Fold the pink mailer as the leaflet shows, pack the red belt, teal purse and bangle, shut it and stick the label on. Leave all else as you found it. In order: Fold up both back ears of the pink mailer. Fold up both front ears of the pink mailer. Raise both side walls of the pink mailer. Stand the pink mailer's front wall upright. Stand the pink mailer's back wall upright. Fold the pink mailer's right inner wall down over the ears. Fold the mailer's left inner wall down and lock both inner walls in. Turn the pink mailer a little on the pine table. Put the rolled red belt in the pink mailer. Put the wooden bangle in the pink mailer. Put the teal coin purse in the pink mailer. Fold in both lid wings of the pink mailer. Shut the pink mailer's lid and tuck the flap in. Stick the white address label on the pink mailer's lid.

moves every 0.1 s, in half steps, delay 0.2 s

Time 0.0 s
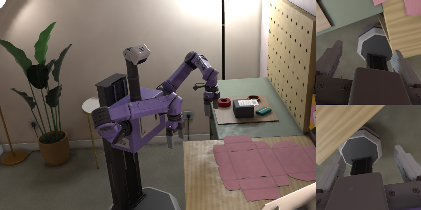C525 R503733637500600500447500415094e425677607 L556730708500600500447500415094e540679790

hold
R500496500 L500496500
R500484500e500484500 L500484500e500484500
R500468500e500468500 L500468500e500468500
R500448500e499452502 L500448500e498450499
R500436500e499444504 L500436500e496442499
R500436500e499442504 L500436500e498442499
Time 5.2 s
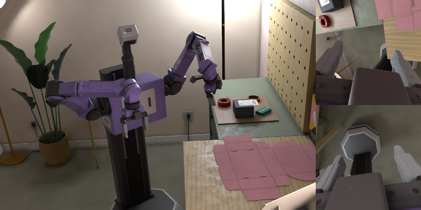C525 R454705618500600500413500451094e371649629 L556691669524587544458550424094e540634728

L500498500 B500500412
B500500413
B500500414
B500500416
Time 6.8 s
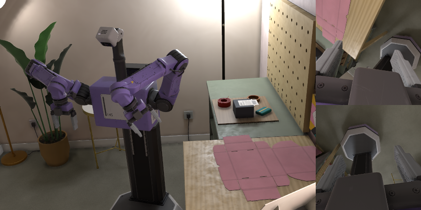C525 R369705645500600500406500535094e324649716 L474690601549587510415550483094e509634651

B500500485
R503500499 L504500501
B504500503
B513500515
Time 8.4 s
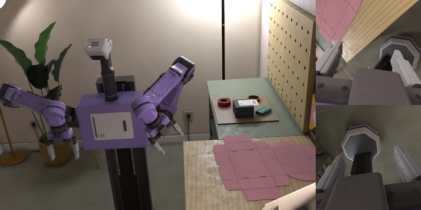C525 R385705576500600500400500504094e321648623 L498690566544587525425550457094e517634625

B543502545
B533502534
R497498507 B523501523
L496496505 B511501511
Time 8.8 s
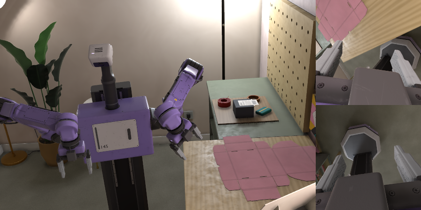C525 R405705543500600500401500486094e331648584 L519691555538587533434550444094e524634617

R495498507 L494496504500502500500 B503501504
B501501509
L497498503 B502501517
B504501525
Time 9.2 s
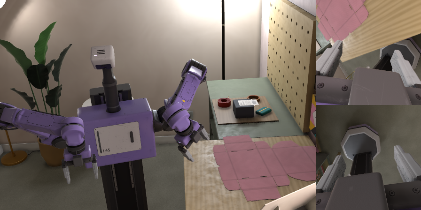C525 R411705537500600500402500481094e335648574 L523691553536587534437550441094e526634615

L506504496 B506501531
L504502500 B507501537
B508501543
B509501549
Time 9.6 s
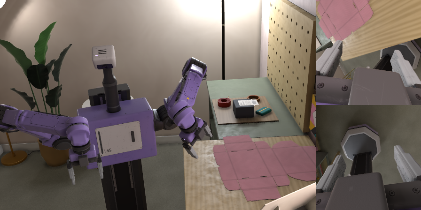C525 R417705534500600500403500475094e340648566 L529690558534587536440550437094e528634619

R502498501 L501500503 B510501555
B511501560
R504500500 B512501565
B513502570
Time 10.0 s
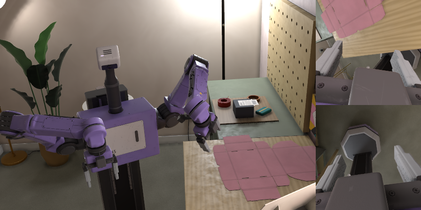C525 R434705530500600500408500461094e352648550 L541690569529587541450550430094e531634630

B513502574
L501500503 B514502577
B515502579
B515502582
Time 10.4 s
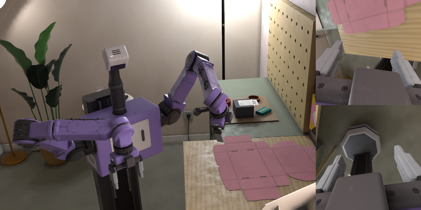C525 R458705527500600500418500443094e375648531 L555690588520587546465550421094e533634645

L500500500500498500500 B515502583
B515502585
L499498502 B515502586
B515502586
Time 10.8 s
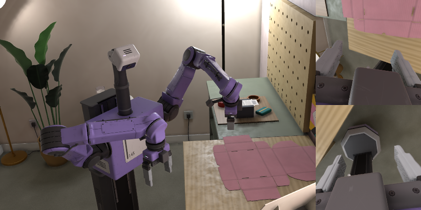C525 R484705530500600500431500427094e405648514 L565691609510587549483550415094e531634664

B515502585
B515502583
B514502581
B514502579
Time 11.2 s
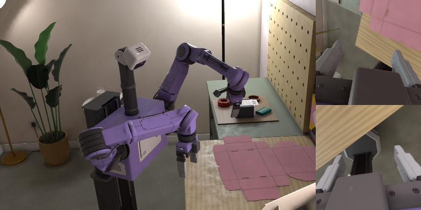C525 R515705542500600500455500411094e440648505 L571690642495587550508550414094e524634681

B513502576
B513502572
B512502567
B511502562
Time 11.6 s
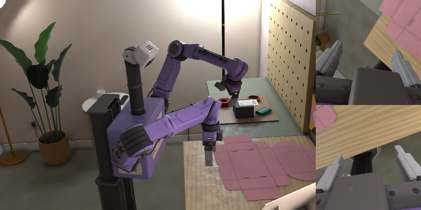C525 R538705558500600500477500403094e473648505 L569690668483587547528550418094e514634696

B509502557
B508502552
L499500497 B507502546
B507502539
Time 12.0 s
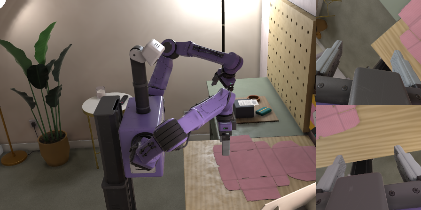C525 R553705575500600500496500400094e500648510 L563690688475587543543550425094e504634705

R499500497 B506502533
B504502526
L501498498 B502502519
B501502513
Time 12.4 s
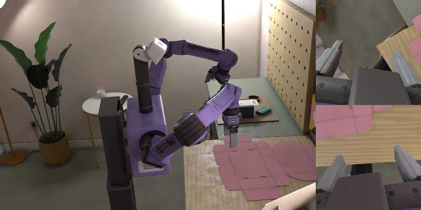C525 R561705587500600500507500400094e515648516 L557691700470587540552550430094e496634710

R499498497 L499498497501502498500
hold
R501500498
hold
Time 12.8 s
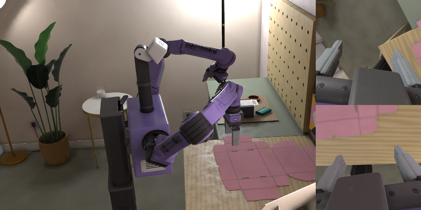C525 R562705590500600500511500401094e519648518 L555690703469587539554550432094e494634711

hold
R530524499502502501460 L528528487493508497460 B500500500
R562548496502502501460 L557556475485516494460
R597578492504504501468 L590588461475526493468e578556536
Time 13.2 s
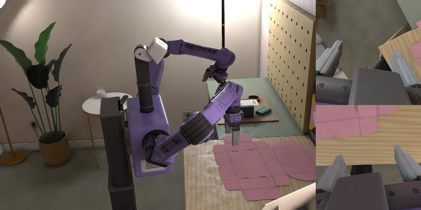C525 R562705590500600500511500401094e519648518 L555690703470587539554550432094e493634712

R617594491504504500500e566546517 L610606452471530491500e591572537
R626602490504506500500e571554521 L618614449468534488500e594582534
R628604489505506498500e572558525 L619618445466534487500e593586525
R629604487505506498500e571560533 L618616444467536485500e589588514
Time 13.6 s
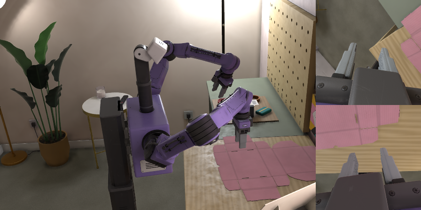C525 R574714589499600502509502400045e526652520 L565701699476591534547541422045e503640716

R629606487505506498500e569562539 L618618444466536487500e586592505
R631608488505504498500e568568545 L620618443466536487500e581594496
R628606489505504498500e566572551 L620618443464536486500e578598487
R619598492505504498500e559572552 L620618443465536485500e574600479
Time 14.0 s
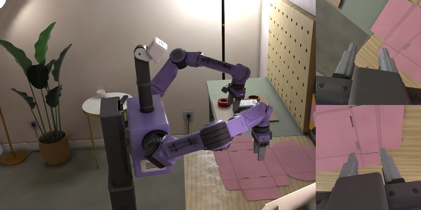C525 R591728588499600504506504400045e538661525 L581716691485596522535526410045e518653718

R602584492505504498500 L616616443467534485500e570604469
R569556494 L608606447469532486500
R538532495503502499500 L594592455473528487500
L563564468480520490500
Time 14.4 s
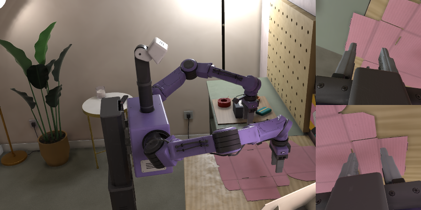C525 R613745586499600507504507400045e548672533 L602737681495600504516505401045e530669715

R504502500 L535536481
hold
hold
hold
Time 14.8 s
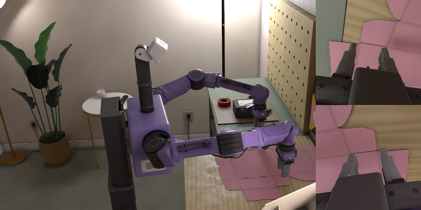C525 R618749585499600508503508400045e550676535 L614749676499600493504493400045e537680709

hold
hold
hold
R499524502 L500524500
R499550502 L500550500
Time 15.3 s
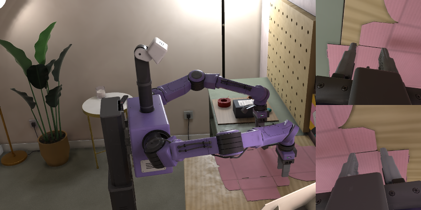C525 R618749585500600508503508400045e550676535 L615749675500600492503492400045e537681709

R499578502 L500578500
R500586500 L500588500
R500576500 L500576500e508538497
R499554502 L499556497e504534500
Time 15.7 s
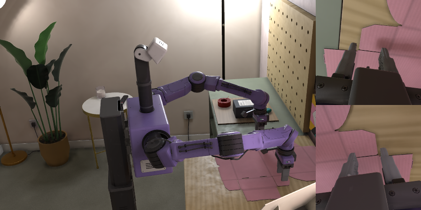C525 R617755586500600508503508400045e551678536 L615755675500600492503492400045e538683708

R499530508 L499530491e503520497
R499514515 L499514487
R498506516 L499506485
R498504516 L499504485
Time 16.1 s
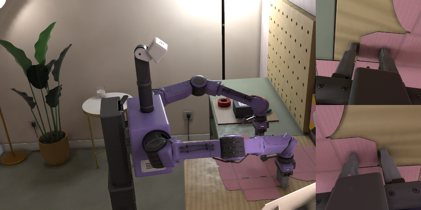C525 R618765586500600508503508400045e552682537 L615765675500600492503492400045e539688708

R499496513 L501496487
R498486510 L501486492
R499474508e496492494 L501474492
R498462510e496490494 L500462489
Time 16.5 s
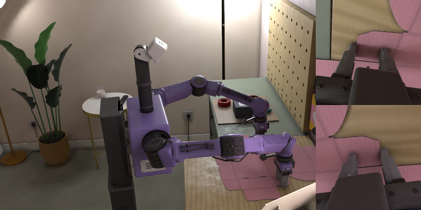C525 R617765587500600507503507400045e553682539 L615765673500600493503493400045e539688707

R498452516 L498454482
R498448523 L498448476
R498444533 L500446466
R499446542 L500444455
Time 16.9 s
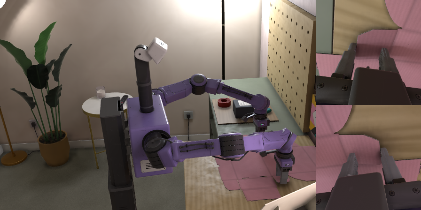C525 R617760588500600507503507400046e552680538 L615760673500600493503493400046e539686707

R498448555 L500450444
R497458563504500500500 L501458436496502500500
R498468572513500501500 L502470428487502499500
R499480577523500500500e506508513 L502480422477502500500e507508488
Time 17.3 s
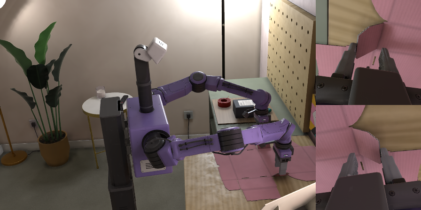C525 R617752593500600507503507400045e552676541 L615752668500600493503493400045e539682704

R497494580532500501500e506520500 L503494420468502499500
R498508578536500501500e507530492 L503508420463500501500
R499522577538500502500 L503522424461500500500
R499536570537500503500 L503536430463500501500
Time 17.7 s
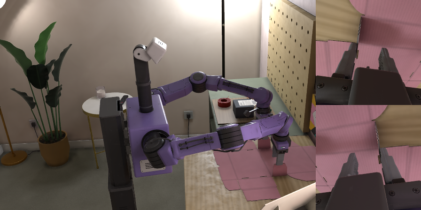C525 R617746605500599517503517402044e553675545 L615746656501599483503483401044e540681701

R500556558533500504500 L504556444468500501500
R500574540527500502500 L502572460474500501500
R501582520 L503580480483500500500
R502558507509500499500 L504556491492500499500
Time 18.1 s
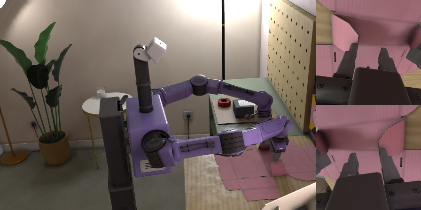C525 R616749616499593536502536407044e554680544 L615749645501594465502465406044e541685701

R496492481492500499500 L495494518507500498500
R489432455479500499500e487450489 L486432544522500500500e492450516
R469396435470500499500e475420471 L465396564530500501500e475418538
R439396423468500501500e461414451 L436398574532500501500e460408560
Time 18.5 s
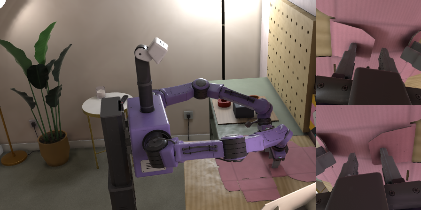C525 R616757616499593538502538408045e555685543 L616757644501593462503462407045e541691701

R402428420470500499500e449420427 L401428576529500502500e441414587
R374460420477500500500e438434410 L370460572523500502500e427426603
R356486424480500501500e431448401 L350486569519500501500e416442609
R347496425483500500500e424460403 L340498567516500502500e408454606
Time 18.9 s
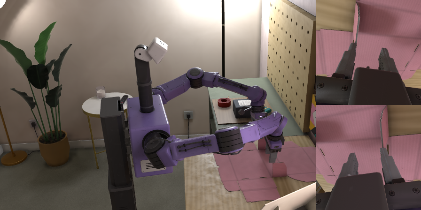C525 R609743607500597525503525403045e549673537 L608743654501597475503475403045e536678710

R342502427485500501500e420470406 L338502567515502501500e402466600
R343508428485500501500e420482412 L340508566514502503500e401478591
R354534434486500503500e433500423 L351534559514500503500e414496579
R375564442489498502500e453516439 L372564550512500502500e432514560
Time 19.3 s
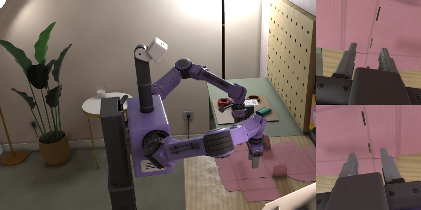C525 R587741595501599515502515401045e538666521 L585741665502599485503485401045e522669727

R412586460e479526464 L413586533e465528540
R451590477495500502500e501528485 L451590518e492532521
R480566490 L478566507
R493538497 L490540503501500503500
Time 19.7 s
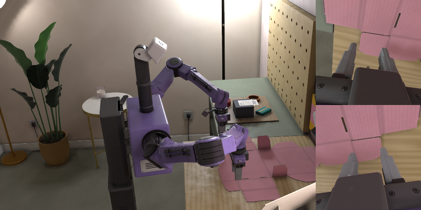C525 R566751585501600509503509400045e529667510 L563751673501600491503491400045e510670738

hold
hold
hold
hold
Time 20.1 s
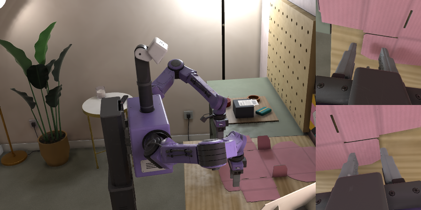C525 R564757584500600508502508400045e531669510 L562757674500600492503492400045e511673738

R498526495 L500524496
R495546490 L497546490
R495554490 L497554490
R498544495 L499546491
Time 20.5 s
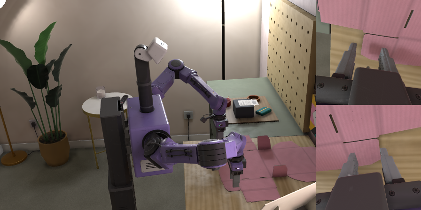C525 R564759584500600508502508400045e531670510 L561759673500600492503492400045e511673738

R499528504 L500528489
R498514512 L499514487
R498506516e512504509 L499506485
R500504517 L500504483
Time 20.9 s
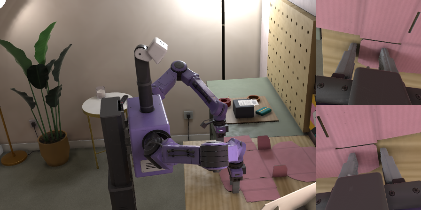C525 R564765583500600507503507400045e533672511 L561765672500600492503492400045e515675737

R499496513 L499496485e503504499
R501486509 L500486489e497502503
R501474509 L499474491e492496505
R500462511 L500462489e490488503
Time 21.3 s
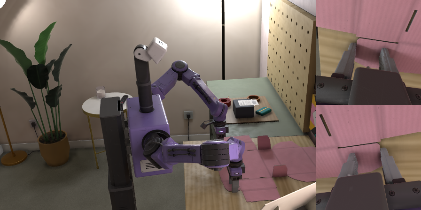C525 R563765585500600506503506400045e534672513 L561765671500600493503493400046e516674735

R498454516 L498454482e492482499
R498448523 L498448476e496478494
R500446534 L500446466e501474487
R499444542 L501444458e508474479
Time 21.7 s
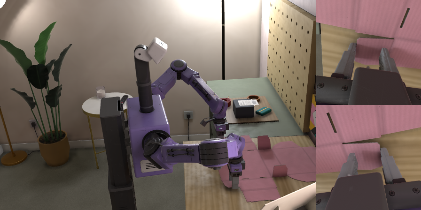C525 R563760585500600506502506400046e533670512 L561760670500600493503493400046e515673735

R498450555 L501450447
R499458564504500500500 L503458437496502500500
R501468571515500501500 L502468428485502499500
R499480577525500501500 L503480424477502500500
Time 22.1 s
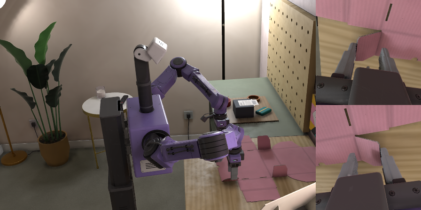C525 R563751591500600506502506400046e533665515 L561751664500600494503494400046e516668733

R500494579534500500500e515524499 L502494422467502498500e512524502
R500508579538500502500e517536494 L502508422464502499500e514538509
R499522575538500502500e520544493 L502522426461500500500
R500536568538500502500 L502534432461500500500
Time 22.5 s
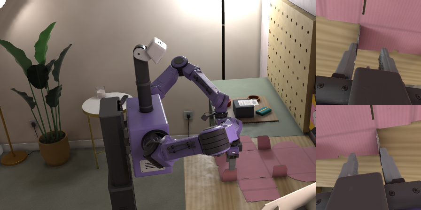C525 R563746601500599515502514401045e535663520 L562746654501599486503486401045e518666729

R500556556533500502500 L502554445466500500500
R501572541527498502500 L503572458472500500500
R500582522516498502500 L501582479
R503554510509500499500 L503556493
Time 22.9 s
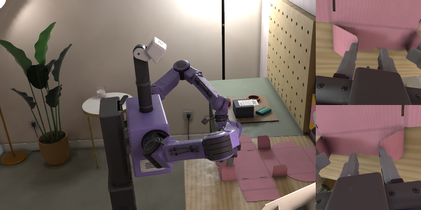C525 R562749613500594535502535406044e538668519 L562749642502594465502465406044e520672730

R503490480492500499500e491492495 L501490520509500499500e495490502
R507426449477500498500e470458484 L504426551523500500500e475454503
R526394416468500499500e453448471 L522394583532500499500e462438509
R545400389467500498500e447458465 L541400612534500500500e458446514
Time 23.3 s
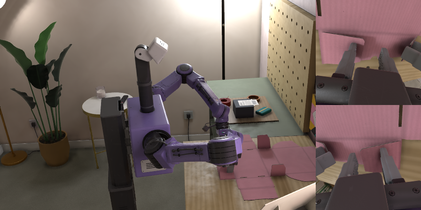C525 R563756613499593537502537407045e541673519 L562756642501593462503462407045e522678731

R568432367470500499500e451484456 L561434637530502501500e462472520
R583464354474500501500e458506454 L577466651525502503500e470494523
R593488345478500500500e466518455 L584488660521500501500e479508522
R595502341480500501500e474524462 L588502662521500501500e489516517
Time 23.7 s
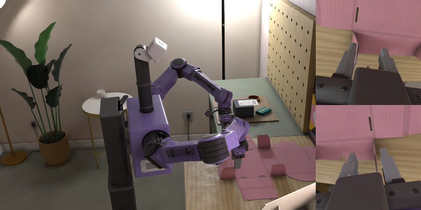C525 R570742597500598522502522402045e533667514 L569742659501598478502478402045e516670733

R592528349482500502500e485530471 L582528655519500501500e499524513
R580556363483500500500 L573556639517500500500e511534506
R558584404 L552584599513500501500e516540502
R535594443 L533592560e520540499
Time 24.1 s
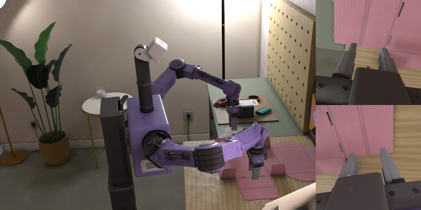C525 R585743573500599513502513401045e528671507 L582743683500599488502488401045e514672736

R514572473 L513572527
R504542489
R500516496498500499500
hold
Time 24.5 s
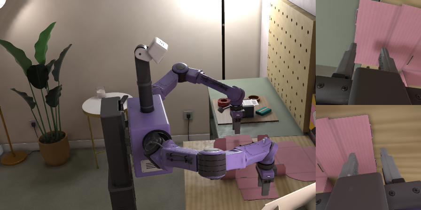C525 R591756564500600509502509400045e530676506 L587756693500600492502492400045e516678736

L500502500
hold
hold
hold
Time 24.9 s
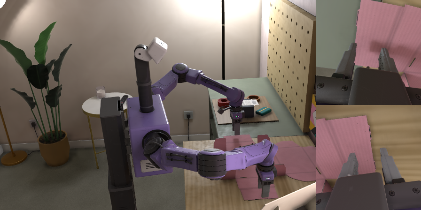C525 R591757563500600508502508400045e530677507 L587757693500600492502492400045e517679736

R492524510500502500500 L505524510500502500500
R486546520500504500500 L510546519500506500500
R486554520 L510556519
R492546516500504500500 L508546512
R497528514 L503528499
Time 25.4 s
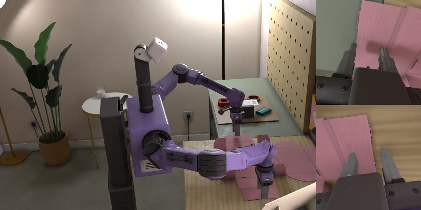C525 R590760564500600508501508400045e531677507 L588760694500600492501492400045e517680736

R497514514 L500512489
R499506515 L499506485
R500504517 L499504485
R499496515 L501496487
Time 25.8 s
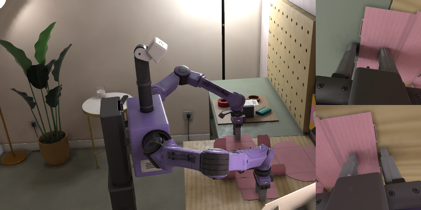C525 R589765567500600507500507400045e533678509 L589765695500600493500493400045e519682735

R499486513 L500486489
R501474509 L500474489e495494502
R500462511 L499462487e495492502
R499452519 L497454480
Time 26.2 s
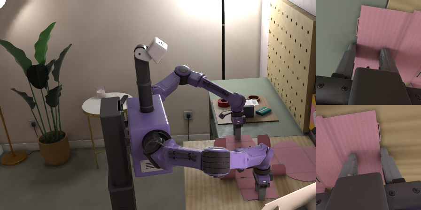C525 R589765568500600506500506400046e534677510 L589765694500600493500493400046e519681735

R499448525e497486503 L498448471
R500448534 L498450465
R501456532 L500456466
R500478504498500499500 L500478494502500501500
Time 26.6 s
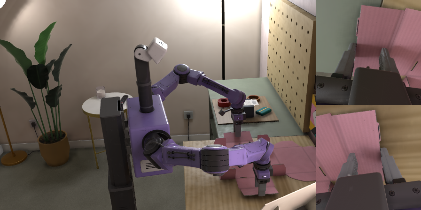C525 R589760569500600506500506400046e533675510 L589760693500600494500494400046e518679735

R500508472496500500500 L501508526504500500500
R500544455509500499500 L501544543492500499500
R500568460526500499500 L500568539475500499500
R499564485537500499500 L499564515464500499500e481558533
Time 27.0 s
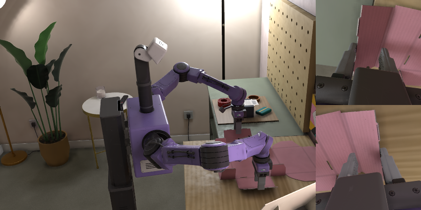C525 R589754572500600505499505400045e533673511 L589754690500600495500495400045e519677734

R499544513537500499500 L498544489463500501500e486552525
R500506528526500499500e491530484 L501508475472500500500
R500476534515500499500e496508494 L499478468
R499456536515500499500 L499456463485500499500
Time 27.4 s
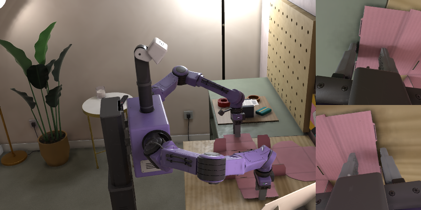C525 R589763567500598520499520402045e529680505 L589763695500598481500481402045e516684738

R499446547520500499500 L500446451481500499500
R498450561528500500500 L499452435472500500500
R499462575532500499500 L499462423468500501500
R499480587528500500506 L499482412470502499500
